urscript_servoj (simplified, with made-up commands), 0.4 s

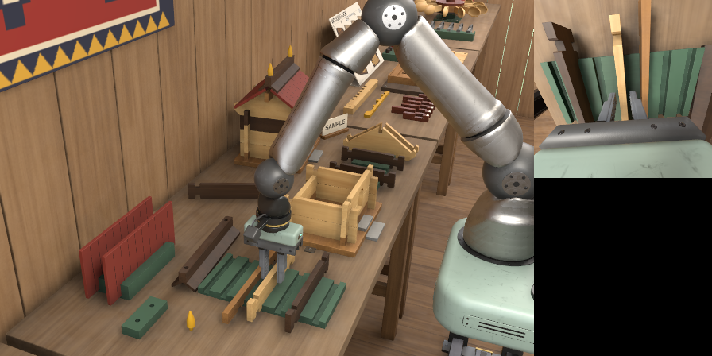R joints -6 38 21 115 -25 31 -45, 463 180 43, 0 0 -100, 100 -1 0, 24. Torso joints 532. Base. Camera 78 1155 787, 34 -83 -45, -92 -38 1
servoj([-0.1029, 0.6696, 0.3645, 2.0113, -0.4416, 0.5407, -0.7798])
rq_move(198)
set_torso([0.532])
set_base([0.000, 0.000, 0.0000])

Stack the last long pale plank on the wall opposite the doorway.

servoj([-0.1135, 0.6854, 0.3523, 2.0106, -0.4512, 0.5221, -0.7704])
